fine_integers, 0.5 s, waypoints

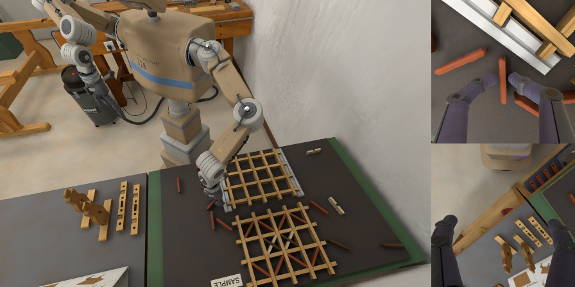R 345 -24 338, 0 0 -100, 0 100 0, 126, tips 0 -74 146, 0 74 147. L 357 487 47, 0 0 -100, 14 99 0, 15, tips 0 16 146, 0 -16 147. Base. Camera 609 697 881, -50 -36 -79, -54 84 -4
34526,-2371,33842,5,-31406,31,12610,0,-7439,14612,0,7365,14673,35716,48695,4691,2174,31321,61,1522,0,1578,14606,0,-1605,14653,0,0,0

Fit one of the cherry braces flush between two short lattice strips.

34541,-2365,33841,4,-31411,36,12610,0,-7436,14613,0,7360,14675,35763,48601,4232,2166,31301,73,0,0,688,14422,0,-577,14376,-1,1,0
